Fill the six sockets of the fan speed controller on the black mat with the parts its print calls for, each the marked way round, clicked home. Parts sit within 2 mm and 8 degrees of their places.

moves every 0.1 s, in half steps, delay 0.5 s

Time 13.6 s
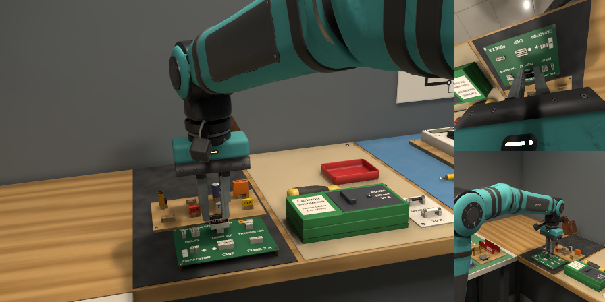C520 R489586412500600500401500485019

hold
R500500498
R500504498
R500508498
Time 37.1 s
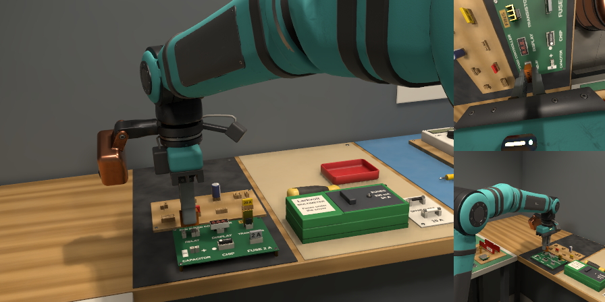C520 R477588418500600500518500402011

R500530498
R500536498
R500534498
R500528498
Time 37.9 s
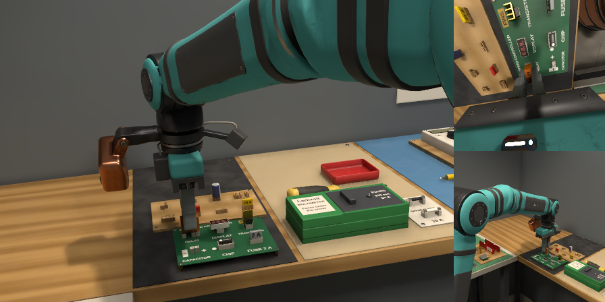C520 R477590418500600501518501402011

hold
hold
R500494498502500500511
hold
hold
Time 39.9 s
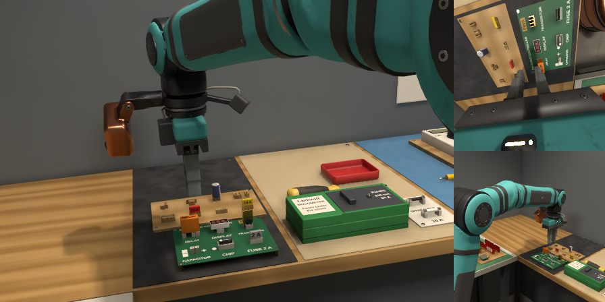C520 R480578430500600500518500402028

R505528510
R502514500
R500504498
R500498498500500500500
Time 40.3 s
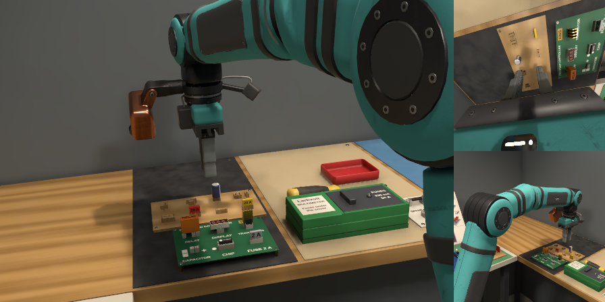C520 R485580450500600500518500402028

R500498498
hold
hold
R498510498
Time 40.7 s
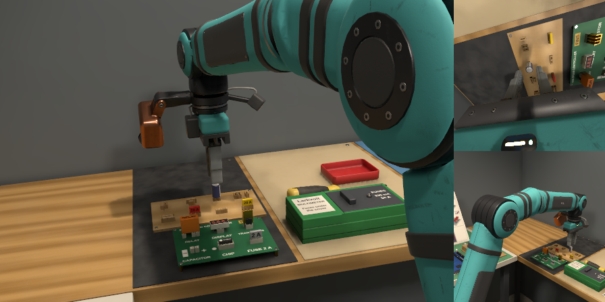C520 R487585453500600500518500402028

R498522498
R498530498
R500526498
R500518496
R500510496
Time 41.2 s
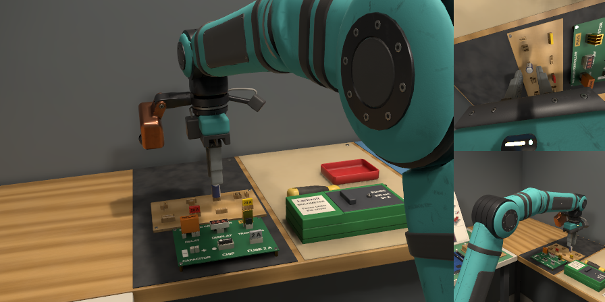C520 R487586453500600500518500402028

R500504498
hold
R500498498500500500472
hold
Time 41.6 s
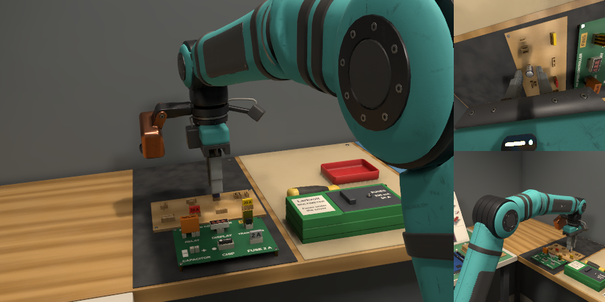C520 R486591453500600500518500402028

hold
hold
hold
hold
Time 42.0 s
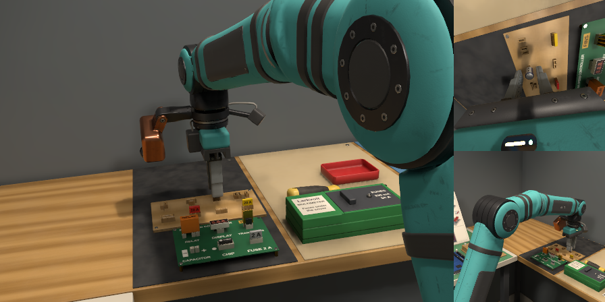C520 R486592453500600500518500402022

R500484498
R500472498500504500500
R500460494500520500500
R499456488500544500500
R496456470500572500500
R493456454500596500500
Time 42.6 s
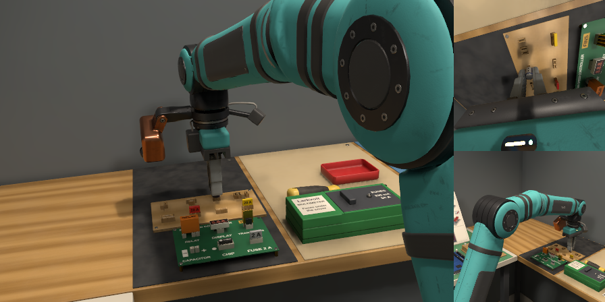C520 R486591453500600500518500402014

R490466437502608500500
R487480427500612498500
R487492423500614498500
R487496423500614500500
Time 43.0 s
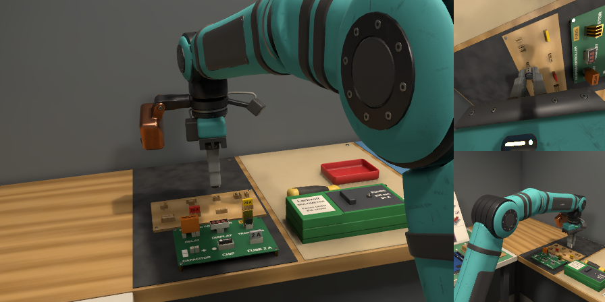C520 R486585451500600500496499400014

R489496421500616500500
R489496421500614500500
R489496421500614500500
R489498421500614500500
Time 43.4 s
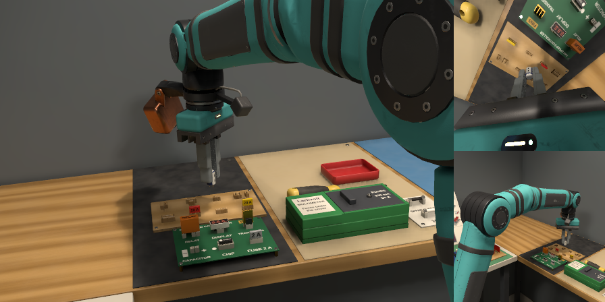C520 R484581440500600500436500423014

R487498421500616500500
R487498421500616498500
R489502425500614498500
R489508431500614500500
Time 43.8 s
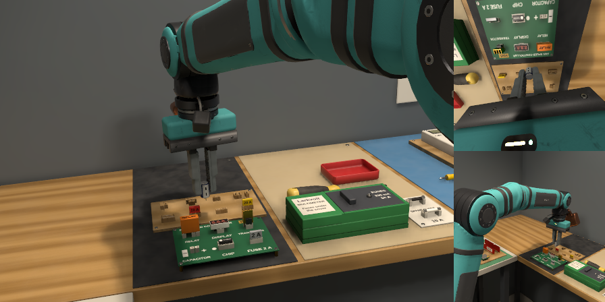C520 R482581426500600500402500482014

R492520444500614500500
R494528462500612500500
R497528478498598500500
R499522490498578500500
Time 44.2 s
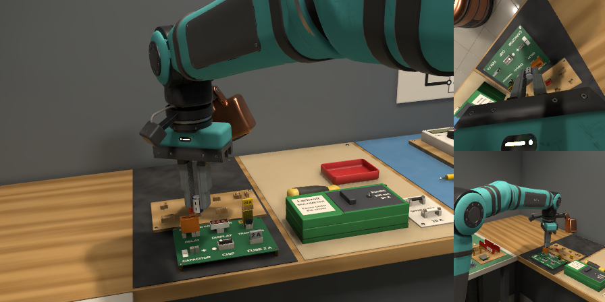C520 R480581413500600500413500549014

R502512496500546500500
R502508498500522500500
R500502498
hold
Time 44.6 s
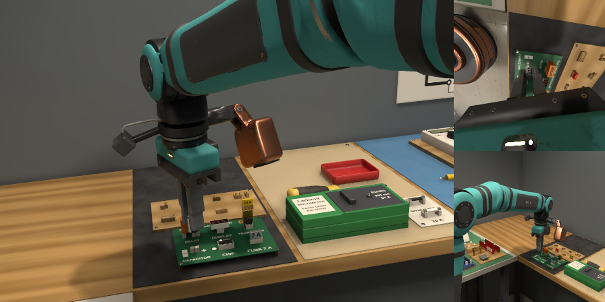C520 R479585405500600500462500592014

hold
R500500500
R502504500
R502510500
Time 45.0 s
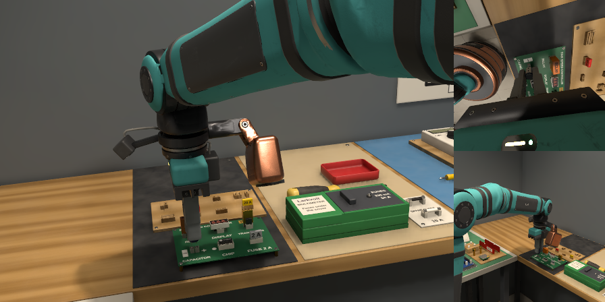C520 R479587405500600500482500598014

R502512498
R500516498
R500522498
R500528498
R500534498
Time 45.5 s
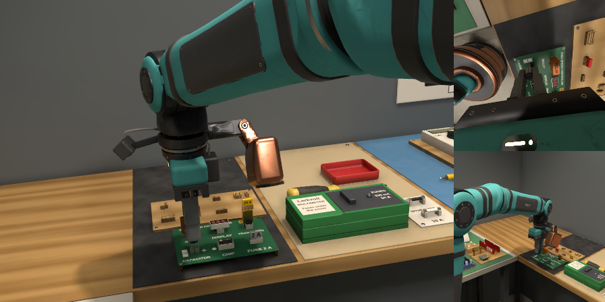C520 R479588405500600500482500598014

hold
R500526500
R500512500
R500498498
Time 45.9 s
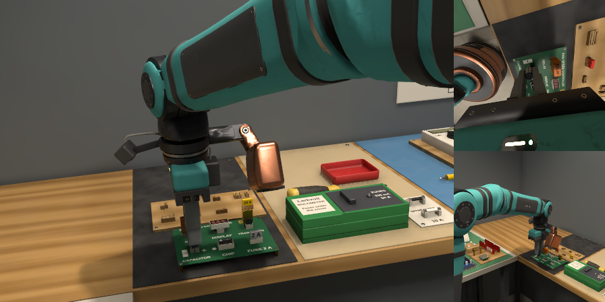C520 R479590405500600500482500598014

R500494498
hold
hold
hold
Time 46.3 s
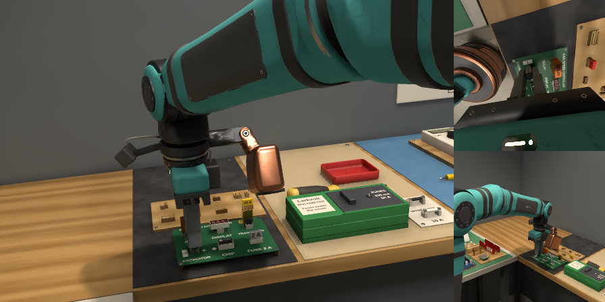C520 R479590405500600500482500598014

R500494498500500502512
hold
hold
hold
hold
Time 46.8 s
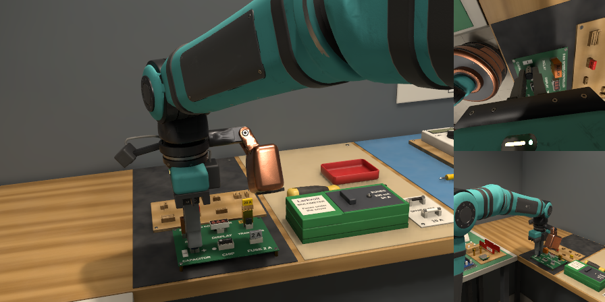C520 R479590405500600500482500598014

hold
R502484500
R502468500
R502440498
R500418498500500500540
R500402498500500500540
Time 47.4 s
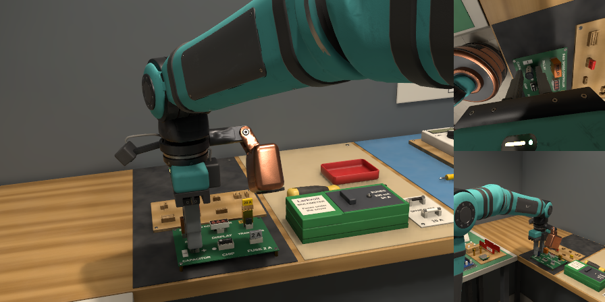C520 R479590405500600500482500598026

R500396498500500500540
R500414498500500500540
R500438498500500500538
R500466498
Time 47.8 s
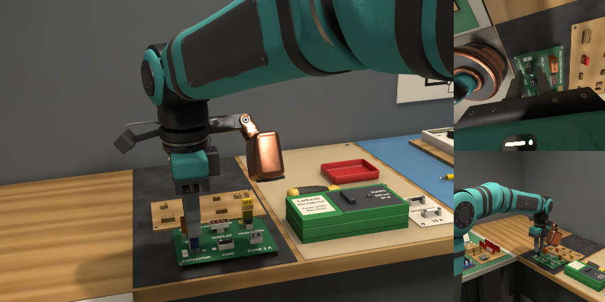C520 R479582405500600500482500598037

hold
R502492498
hold
hold
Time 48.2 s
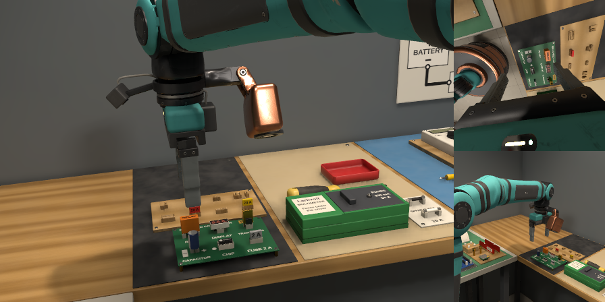C520 R479567405500600500482500598110

R500498498
hold
hold
hold
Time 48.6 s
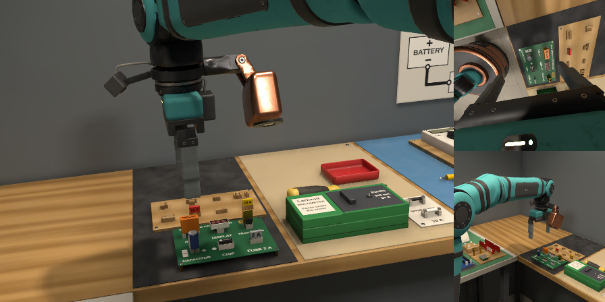C520 R479565405500600500482500598110

hold
hold
hold
hold
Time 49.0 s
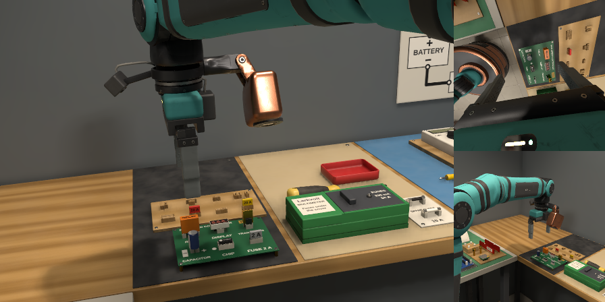C520 R479565405500600500482500598110

hold
hold
hold
hold
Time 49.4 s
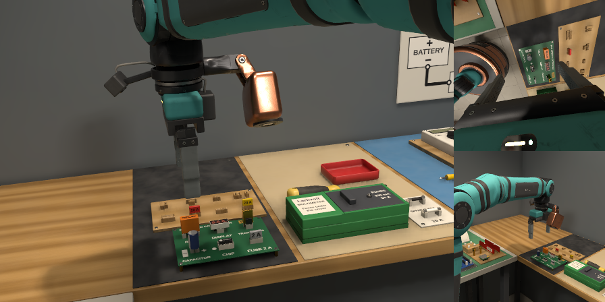C520 R479565405500600500482500598110

done
